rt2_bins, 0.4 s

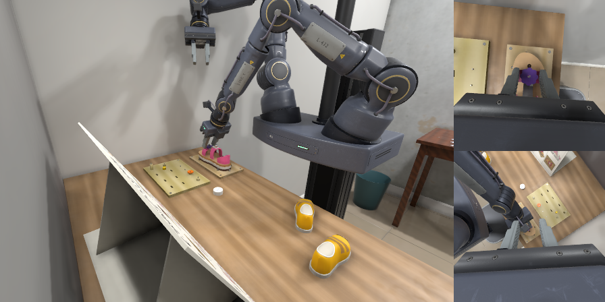R 333 -309 1184, 24 44 -87, 88 -48 0, 35. L 309 -298 859, 1 -50 -87, -100 -3 0, 35. Base. Camera 767 447 1173, -55 -75 -37, -81 59 2

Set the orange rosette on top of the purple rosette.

0 128 128 128 128 128 128 175 128 128 131 128 128 128 157 128 128 128
